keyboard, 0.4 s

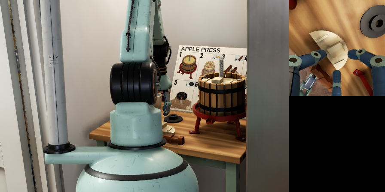R 29 620 1792, 0 100 -1, 100 0 1, 49, tips 0 -32 146, 28 16 146, -28 16 146. Base. Camera 1423, -2 30 95, 100 6 0

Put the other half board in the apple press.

> f38 w1 i1 q1 x1
